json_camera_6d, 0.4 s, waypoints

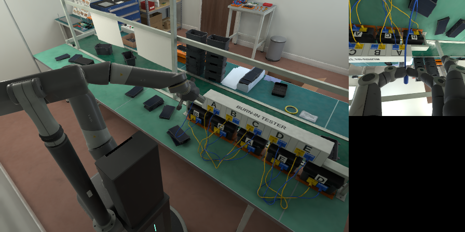R 107 -103 1147, 34 13 93, -81 -45 36, 0, tips 0 -13 158, 30 95 176, 0 8 161, -30 103 174. Base. Camera 1868, -3 -74 -68
{"arm": {"position": [0.107, -0.103, 1.147], "rotation": [-0.467, 0.883, 0.048, -0.815, -0.451, 0.364], "gripper": 0.000, "thumb": [0.000, -0.013, 0.158], "index": [0.030, 0.095, 0.176], "middle": [0.000, 0.008, 0.161], "ring": [-0.030, 0.103, 0.174]}, "base": [0.000, 0.000, 0.000]}

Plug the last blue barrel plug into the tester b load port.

{"arm": {"position": [0.158, -0.059, 1.147], "rotation": [-0.470, 0.882, 0.044, -0.813, -0.452, 0.368], "gripper": 0.000, "thumb": [0.000, -0.001, 0.151], "index": [0.030, 0.095, 0.176], "middle": [0.000, -0.012, 0.148], "ring": [-0.030, 0.108, 0.169]}, "base": [0.000, 0.000, 0.001]}
